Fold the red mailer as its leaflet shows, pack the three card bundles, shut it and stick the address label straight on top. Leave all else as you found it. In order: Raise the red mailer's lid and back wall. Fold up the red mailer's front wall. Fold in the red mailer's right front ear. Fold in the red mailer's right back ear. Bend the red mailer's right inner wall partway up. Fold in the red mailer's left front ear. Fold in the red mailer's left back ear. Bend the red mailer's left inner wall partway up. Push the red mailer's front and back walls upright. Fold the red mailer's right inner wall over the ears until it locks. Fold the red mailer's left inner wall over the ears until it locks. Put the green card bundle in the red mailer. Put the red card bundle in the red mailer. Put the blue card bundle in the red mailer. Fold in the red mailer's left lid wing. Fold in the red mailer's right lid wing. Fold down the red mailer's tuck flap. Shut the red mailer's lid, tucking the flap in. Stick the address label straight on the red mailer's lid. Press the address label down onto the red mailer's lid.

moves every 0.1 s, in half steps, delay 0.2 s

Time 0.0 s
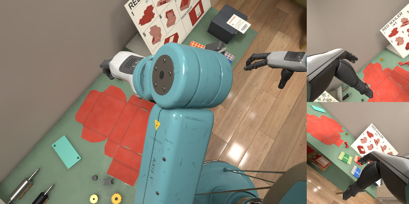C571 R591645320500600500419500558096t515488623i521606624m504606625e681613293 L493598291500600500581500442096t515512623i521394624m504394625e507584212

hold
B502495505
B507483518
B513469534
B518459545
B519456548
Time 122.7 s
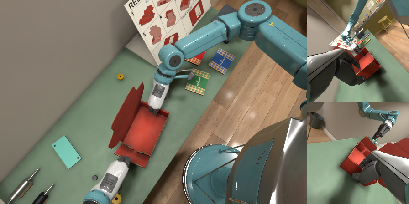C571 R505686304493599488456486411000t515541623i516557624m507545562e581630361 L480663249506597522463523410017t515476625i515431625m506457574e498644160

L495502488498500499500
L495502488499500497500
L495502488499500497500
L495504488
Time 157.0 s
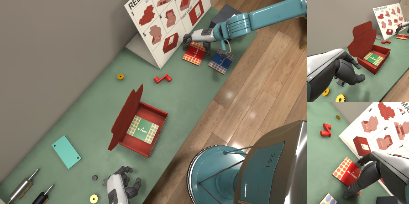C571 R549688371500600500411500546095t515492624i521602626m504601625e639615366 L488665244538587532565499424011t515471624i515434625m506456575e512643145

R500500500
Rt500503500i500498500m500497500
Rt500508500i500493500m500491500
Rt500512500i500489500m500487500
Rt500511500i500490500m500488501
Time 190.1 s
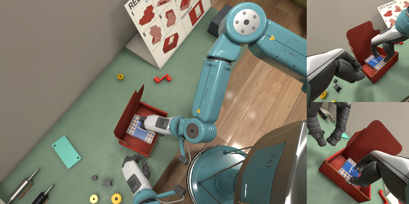C571 R503675283481598507409480535026t515526625i521567626m504567625e557602334 L494668256511593536577515438006t515465624i521445626m504444626e511649153

R555470599468462488500 L515532599473468519500t500496500
R536476599463474490500 L495534582475472505500t500495500
R522478589464482493500e639508552 L483530560480482491500t500498499i500502499m500501499
R515482578466486494500 L475528545484488484500t501491497i499507498m500503499
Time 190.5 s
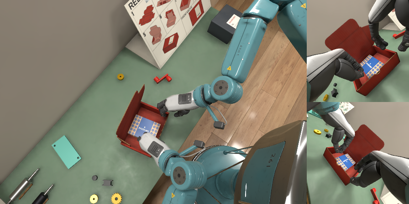C571 R519668297485598490401485507027t515526625i521568626m504568626e587596359 L500674274488598516585518450000t515461624i521449625m504449626e508656187

R485486567463496497500e553500511 L475524532487492481500t501486494i499511496m500505497
R450490553460508500500e503516503 L481520521490496480500t500495498i499505498m500502499
R425496544458514501500e478544504 L486518510494500486500t501498500i499503499m500499500
R418498541456516501500e475578507 L492518504t501498500i499502499
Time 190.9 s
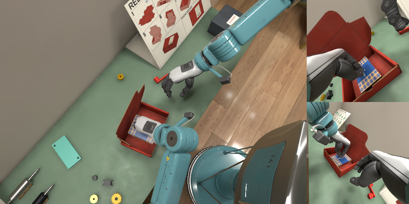C571 R521663313491592463401490500027t515526625i521568626m504568626e609597366 L496679284497600501591504458000t515458624i521450626m504451625e510654203

R417498543452518499500e472590502 L497518503t501498499e499504497
R409500549448518500500e459594491 L497520501i500502499m500501500
R398498543449516503500e440586479 L498528499t502487495i499508496m500504498
R405502514466504500500 L498528499t504477491i498514494m501507497
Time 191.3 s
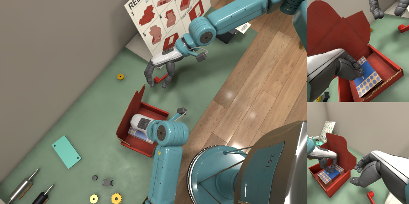C571 R507662320486579440401492513027t515526625i521568626m504568626e603611367 L494682285503600499591497459000t514460624i521450625m504450625e510653205

R422502482487492500500 Lt505474489i498516492m501507496
R447500462497488501500 Li497514493
R470500461500490500500 Li495510495
R487502475 Li497511494
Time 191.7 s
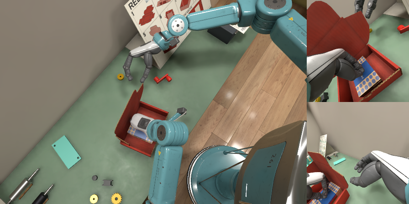C571 R486661324483558420402497519027t515526625i521568626m504568626e589624361 L494682286503600500591497458000t514456623i524455624m505452624e510653205

R494502492 Lt505480491
hold
Li498512494
hold
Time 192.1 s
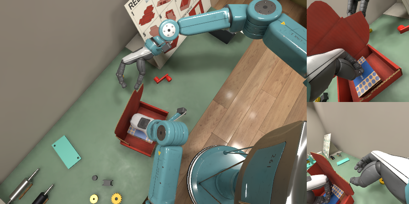C571 R483661319486558420401497515027t515526625i521568626m504568626e584625358 L494683286503600500591498458000t513455622i521454624m505451624e510653205

hold
hold
R495504503 L497526495t505481491
hold
hold
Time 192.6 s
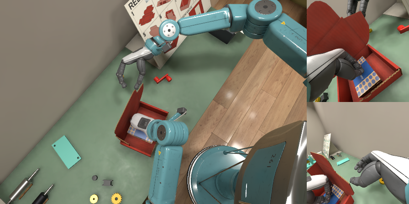C571 R483661319486558420401497515027t515526625i521568626m504568626e584625358 L494683286502600500591498458000t513454622i522455623m505451624e510653205

R498502499
R509502499500498500500
R519502500500496500500
R529504494500496500500
R533504487
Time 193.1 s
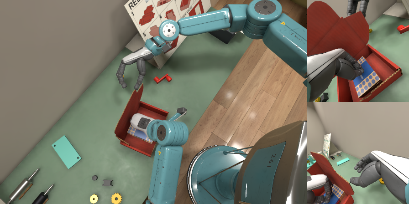C571 R483661319487558420401497514027t515526625i521568626m504568626e584625359 L494683286502600500591498458000t513454622i522455623m505451624e510653205

R529504480
R523502474
R512502468500498500500t501498500e505488504
R502502467t502497500e490488499
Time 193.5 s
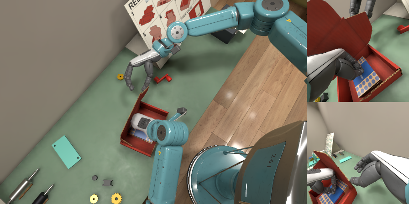C571 R490661316488558420401496513025t514527624i521568626m504568626e590624361 L494683286502600500591498458000t513454622i522455623m505451624e510653205

R494502471501502498500t503497500
R493504477499510497500
R492502479498518499500
R492502479498520499500t503499501
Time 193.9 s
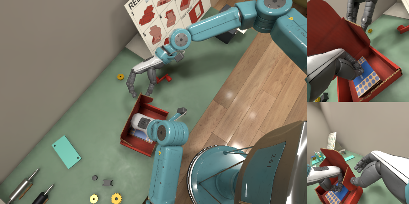C571 R492661310488559420401497513026t514526624i521568626m504568626e590622362 L494683286502600500591498458000t513454622i522455623m505451624e510653205

R491502481500518500500
R492502485500516500500
R494502494
hold
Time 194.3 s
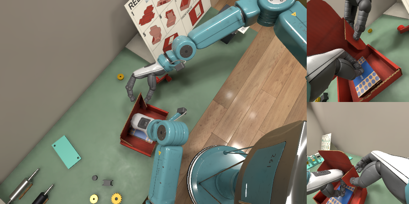C571 R490661305478558422403497525028t515525625i521568626m504568626e588613362 L494683286502600500591498458000t513454622i522455623m505451624e510653205

Rt501500500
hold
R496502499500502500500t500502500i500496500m500497500
R496502492500504500500t499502500i500494500m500495500
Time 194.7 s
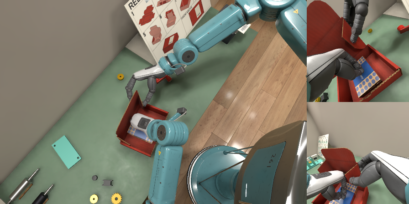C571 R490661305474558422404497529028t516524625i521568626m504568626e587609361 L494683286502600500591498458000t513454622i522455623m505451624e510653205

R495502488500506500500i500494500m500494500
R493502489500508500500t499502500i500497500m500497500
R492502493500510500500t500508498i500496498m500499499
R490502493498510499500
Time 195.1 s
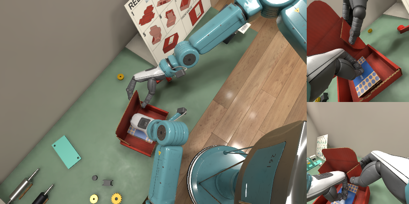C571 R489661303472558423405496532021t515527625i521562626m504563626e585605359 L494683286502600500591498458000t513454622i522455623m505451624e510653205

R489504496498510499500t501508498i500495499m500498499
Rt501506499i500496499
R496502501t501505499i500496499
Rt501505499i500496499m500498500
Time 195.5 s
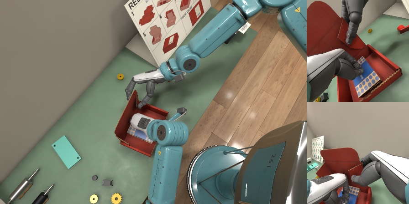C571 R488661302467557425408497538013t515533623i521559624m504562625e580598356 L494683286502600500591498458000t513454622i522455623m505451624e510653205

Rt501506499i500495499
Rt501507498m500498499
Rt501508498i500494498m500497499
Rt500506498
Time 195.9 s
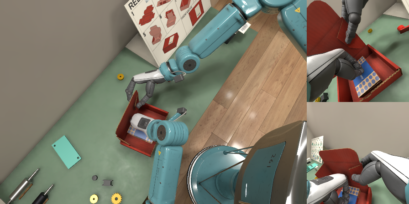C571 R488661302466557425408497539005t515537623i521555624m504559624e580597355 L494683286502600500591498458000t513454622i522455623m505451624e510653205

R499502502t500502499i500498499m500500501
R501502503t500499500i500501500m500502501
R503502503500494500500t500498500i500502500m500504500
R504502508500488500500t500497500i500502500m500504500
R508502515501484498500t500497500i500502500m500504500
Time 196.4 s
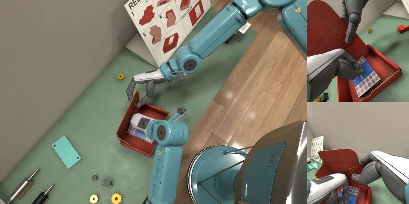C571 R488661302466557425408497539004t515537623i521555624m504558624e580597355 L494683286502600500591498458000t513454622i522455623m505451624e510653205

R508502521501480498500t500496500i500503500m500504501
R507502530503476499500m500503500
R508504540502474501500i499500499
R511502543500482500500
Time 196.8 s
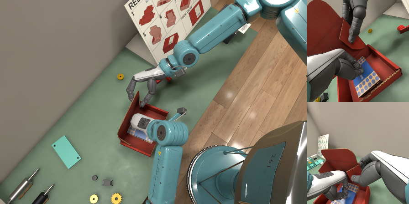C571 R490661303476558422404497528015t515532623i521561625m504563624e587609361 L494683286502600500591498458000t513454622i522455623m505451624e510653205

R512498542t500501500
R497478543513498493500
R477456547528498484500t500499501i500502501m500501501
R456432532545498477500t500497501i501504501
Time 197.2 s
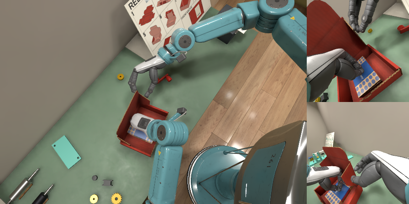C571 R493661312486558420401497516017t515531623i520561624m504564624e593623363 L494683286502600500591498458000t513454622i522455623m505451624e510653205

R442422511557500472500m500502501
R432426468559502473500t500497500
R432442424554502475500t500498500i500502500e393396395
R440468399539500483500e408430393
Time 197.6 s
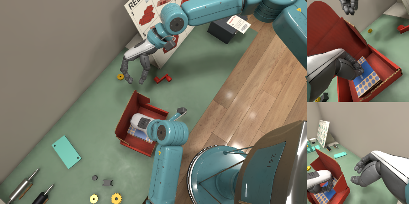C571 R486649319497580441401507515021t515529624i521565625m504566625e583605358 L494683286502600500591498458000t513454622i522455623m505451624e510653205

R451490396521500492500e426464408
R468508416508500496500e453486435
R477510440
R487506469
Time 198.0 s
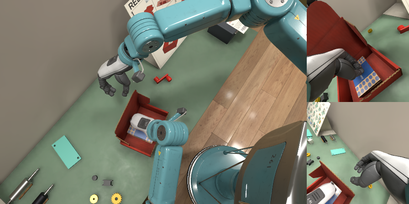C571 R476641304508593465403515519024t515528624i521566625m504566625e563590338 L494683286502600500591498458000t513454622i522455623m505451624e510653205

hold
hold
R497502501500500500500
R500502500
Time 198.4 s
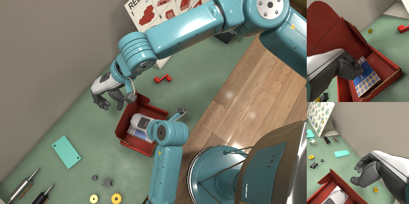C571 R472642293509594467403516519024t515527624i521566625m504566625e560590332 L494683286502600500591498458000t513454622i522455623m505451624e510653205

R511498497499506497500 L499526496497498501500
R527494494499512496500 L499526496501498504500
R538496487499510497500
R539502483
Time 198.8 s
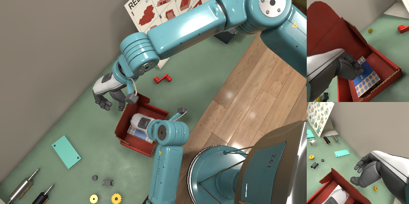C571 R474641293508594466404517522024t515527624i521566625m504566625e560589332 L494683286501600500591499459000t513454622i522455623m505451624e510653205

R533512487
R526516489499500497500
R521520492499502496500t500499501
R517524493
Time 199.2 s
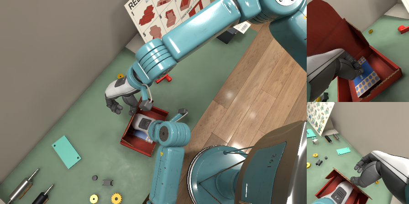C571 R482642290507594466405517525023t515528624i521566625m504566625e565584336 L494683286500600501591501459000t513454622i522455623m505451624e510654204

R512526495501502498500e504492499
R507528498t500495501
R500528500501502498500t499495501 L497526495497500497500
R497528501499504497500t499495501
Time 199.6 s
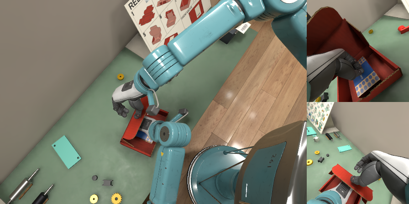C571 R486645288508593465405518526022t516530624i521566625m504566625e566583337 L494683286499600501591501459000t513454622i522455623m505451624e510654204

R493526502497504495500 L497526495498500499500
R491526503496502492500 L497524495499500502500
R481522509497502491500t498498500 L499522496503500511500
R476518511495502488500 L500520494507498519500
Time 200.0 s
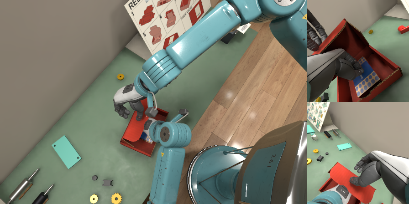C571 R486649288509593464406520528025t516526625i521566625m504566625e565584337 L494683286499600502591502458000t513454622i522455623m505451624e510654204

R481514509497502491500t498503499 L499520496506498514500
R490510505t498505499 L497520497502500507500
Rt498506499
Rt498506499
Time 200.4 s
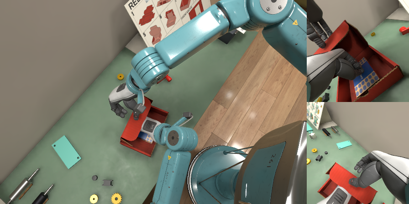C571 R483652290516591461409528529029t516522625i521566625m504566625e562589335 L494683286488599506590514459000t513453622i522455624m505451624e511656202

Rt498506499
Rt498506499
hold
hold
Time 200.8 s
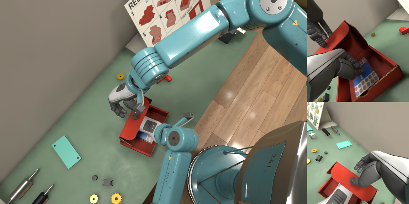C571 R483652290515591461409528529025t515526624i521566625m504566625e562589335 L494683286487599507590515459000t513453622i522455624m505451624e511656202

hold
hold
L499518497
L501508496499496502500
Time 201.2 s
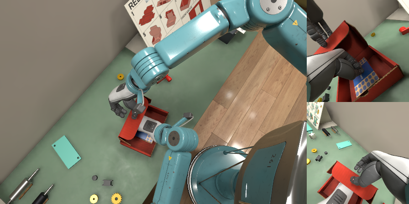C571 R483652289515591461408528529023t515528624i521566625m504566625e562589335 L494683286487599507590515459000t513453622i522455624m505451624e511656202

L505496497502494507500
Rt498501500 L508492496505496512500
L513488493508500515500
L521488488507500513500
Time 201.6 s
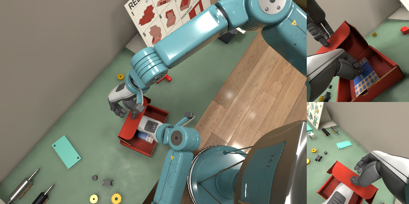C571 R483652290515591461409528529023t515528624i521566625m504566625e562589335 L495682285485599506591516461000t513453622i522455624m505450625e511656202

L528486479503502509500e497500484
L532474466501512504500
Rt498501500 L532462451500526500500
L521466435495540494500t504485493i497509495m500507496
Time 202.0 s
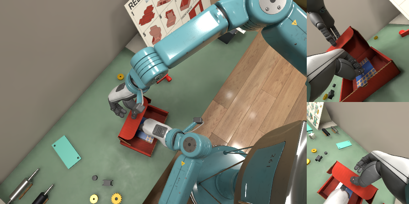C571 R483652290515591461409528529023t515528624i521566625m504566625e562589335 L499679282475596511588527461000t513453622i522455624m505450625e511657200

L506474427492550491500t502493496i499504498m499504498
L500480429491552489500t501501500i500499501m499501500
Rt499501500 L498484439493546489500t501505501i500496502m500499501e484456397
L499492464495526494500m500499501e492468439
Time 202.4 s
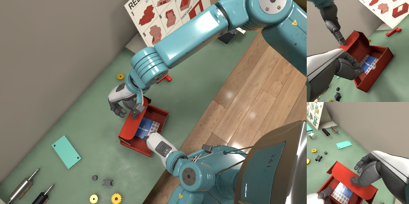C571 R483652290515591461409528529024t515527624i521566625m504566625e562589335 L503672268483598514573522435000t513453621i523454624m503450625e506654183

L498498487497510497500t501503500e498488479
Lt501503500e501498498
L499502502
Lt500502500i501498500
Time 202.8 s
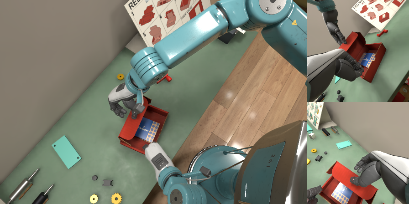C571 R483652290515591461409528529024t515527625i521566625m504566625e562589335 L503670262489598513561517423000t513456622i522452625m503450625e505647168

hold
hold
L502502501
Rt498501499
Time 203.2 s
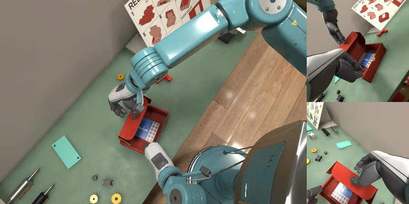C571 R483652290515591461409528529024t515527625i521566625m504566625e562589335 L504670262489599513562517423000t512458622i523453625m503449626e505648168

Lm500501500
Li500497501
Lt501500500m501501499
L490500493501504498500t501502501i501495502m500499500
L474498481501514496500t501510502i502487503m500491501
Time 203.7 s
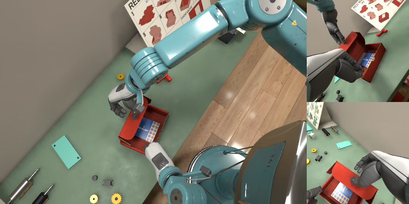C571 R483652290515591461409528529024t515527624i521566625m504566625e562589335 L504670262489599513562517423000t512459622i523453625m503450626e505648169

R500504500t498501500 L450496467501528492500t501519502i501479502m499483501
R504506499500498500500 L424494455502542488500t501520501i500482500m501481500
R509508497501496503500 L404494472506544489500i500484499m501487499
R514508494503494503500 L393498508508536496500t501507500i499491499m501491499
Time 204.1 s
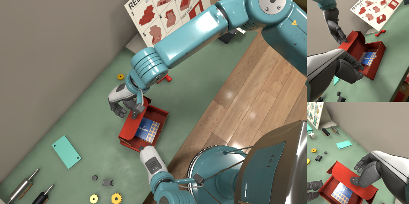C571 R483652290515591461409528529024t515527624i521566625m504566625e562589335 L499670258494599514553515417010t513467623i524442627m503442626e505644160

R517510493505494506500 L392504542506528500500i498495499
R519512491505494510500 L397510560506524502500
R524512491508496515500t499501501e518470504 L418518575505526504500
R528514490510498522500e520464502 L446528590502534507500t501499501i499500500
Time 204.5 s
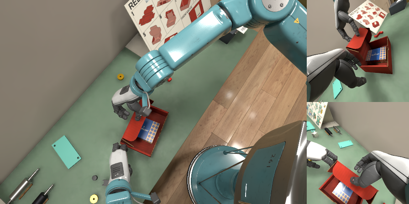C571 R486653288515592463407525526024t515527624i521566625m504566625e563588336 L478670259503598519530517406039t514481624i523426626m504427625e503638159

R526514489511498524500e517468499 L484536602500544506500
R524514491509498524500t499502500 L521540607498548506500
R517514493507500517500 L542540593494548505500
Rt499503499 L542530566492544504500
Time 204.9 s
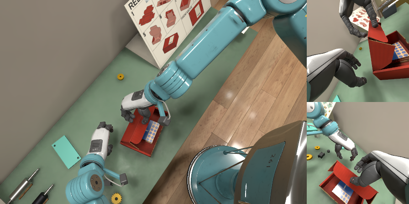C571 R491655286502595470404510526025t515526625i521567625m504566625e567581337 L465674277505598520506520402039t515480624i521426626m504426625e499639183

R500504500501500503500 L537520537491538501500
L531510516490530499500
Ri500500501 L523504505492518499500
L515502499
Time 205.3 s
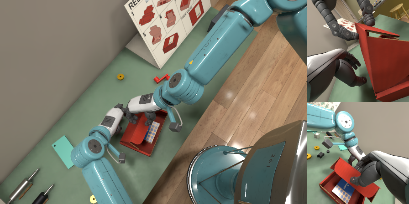C571 R493656285494596472403502526024t515527625i521567625m504567625e568580337 L474681291509599513474515405039t515480625i521426626m504426625e502638206

L509502497500502500500
L503502497
hold
Rt500502499
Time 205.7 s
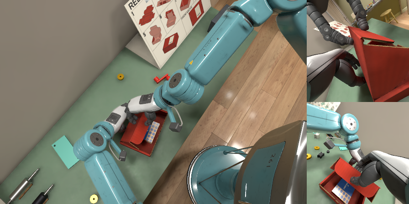C571 R493656285494596473403501526024t514527625i521567626m504567625e569580337 L478681291510599509466512407039t515480625i521426626m504426625e503637208

hold
hold
Ri500499499
hold
Rm499499500
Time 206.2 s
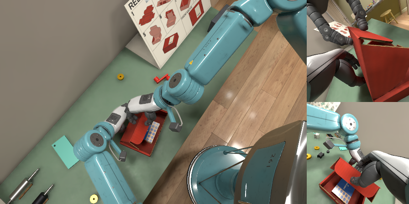C571 R493656285494596472403501526025t515527624i521567626m504567625e569580337 L478681291511599509466512407039t515480625i521426626m504426625e503637208

Rt501502500 Li501500499
R500502500
hold
R502504501502500501500
R509508497505500510500 Li500501500
R519516493510500520500m501500500
R528522490513500531500i500500501 L500498500i500501501
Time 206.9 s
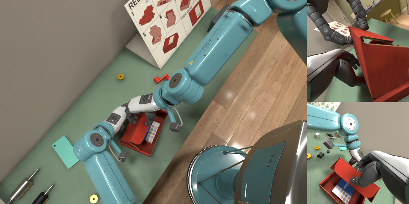C571 R493656285494596473403501526024t515527624i521566625m503566625e568580337 L478682291511599509466512407039t515480625i522426625m504426625e503637208

R531528487515500538500e488540511
R532534485518500543500
R532538485519500546500t499502500
R530542486520500548500m500501500
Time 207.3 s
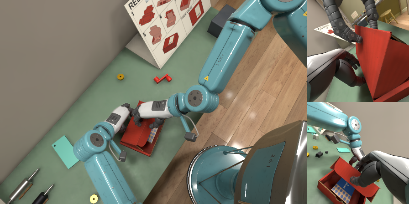C571 R497659284478596480405483525024t516527624i521566625m504566625e568585340 L478681291511599509466512407039t515480625i521426625m504426625e503637208

R526544485520500550500e463612490
R523546488518500548500e475630492
R519544491516500543500t499502499i500500499e488622492
R512528495511500526500e498578493
